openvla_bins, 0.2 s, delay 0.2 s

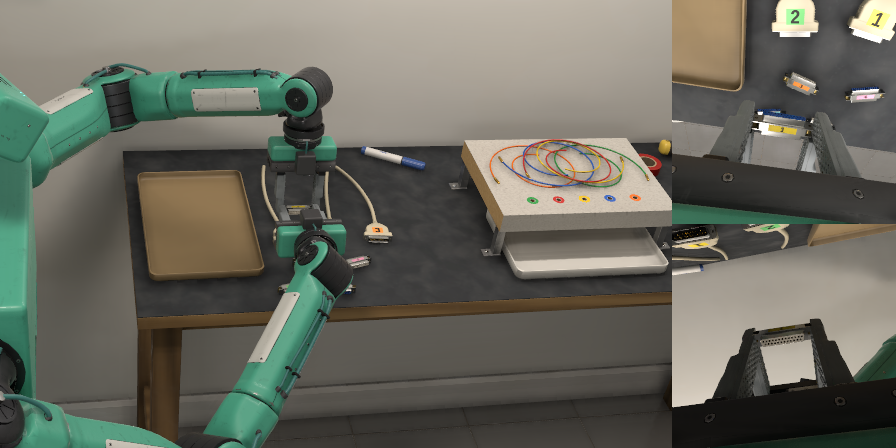R -63 -20 1925, -21 -45 87, -98 3 -22, 47. L -67 -34 1943, -9 88 46, 98 -2 22, 52. Camera 2055, 11 -80 -59

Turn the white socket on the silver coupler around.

128 128 128 128 128 128 0 128 128 128 128 128 128 97
